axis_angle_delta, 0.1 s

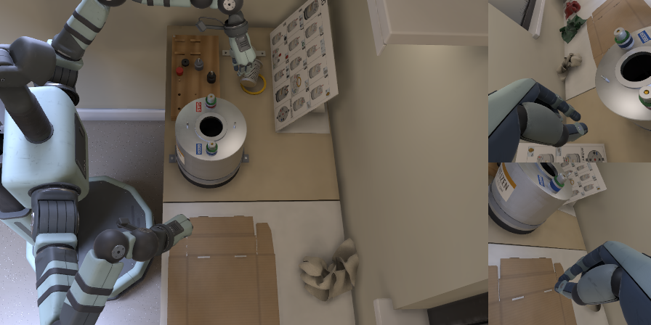R 360 -264 1048, 0 0 -100, 83 56 0, 0, tips 13 37 104, 14 46 105, 5 37 57, -8 35 50. L 572 164 1111, -1 1 -100, -37 93 1, 0, tips 13 -31 105, 14 -48 106, 5 -37 62, -8 -34 55. Base. Camera 372 -599 2264, 14 38 -91, 99 -14 9

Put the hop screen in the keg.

right position: 0.0 0.0 0.0; gripper: 0.0; thumb: 0.0 0.2 -0.1; index: 0.0 -0.3 -0.1; middle: 0.0 0.0 0.0; ring: 0.0 0.0 0.0
left position: 0.0 0.0 0.0; thumb: 0.0 -0.4 0.0; index: 0.1 0.4 0.0; middle: 0.0 0.0 0.0; ring: 0.0 0.0 0.0
base: 0.0 0.0 0.0
